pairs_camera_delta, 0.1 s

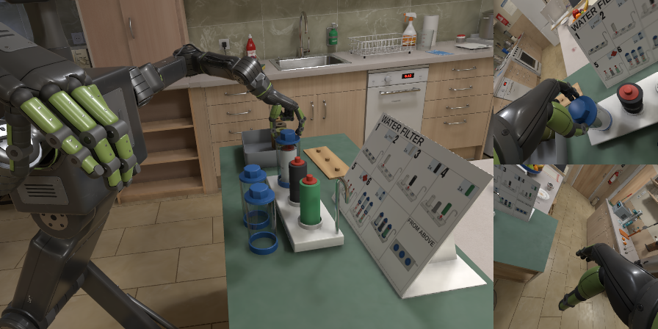R -168 2 343, 9 90 42, 98 0 -21, 96, tips 15 -12 123, 21 106 124, 4 106 125, -13 107 122, -28 104 102. L 122 -98 1093, 9 91 40, -98 16 -14, 58, tips 15 -10 125, 24 -84 126, 7 -83 126, -10 -40 66, -21 -39 59. Base. Camera 595, -9 -90 -42

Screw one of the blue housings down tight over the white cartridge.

R: position x=+1 y=+1 z=+0 rotation rx=+0.1 ry=-0.1 rz=+0.1 | L: position x=+1 y=+0 z=+1 rotation rx=-2.2 ry=-23.3 rz=-10.1 grip=-1 thumb thumb_x=+0 thumb_y=+1 thumb_z=+0 index index_x=+0 index_y=-1 index_z=+0 middle middle_x=+0 middle_y=+0 middle_z=+0 ring ring_x=+0 ring_y=+0 ring_z=+0 little little_x=+0 little_y=+0 little_z=+0 | base forward=+0 left=+0 turn_left=+0.0
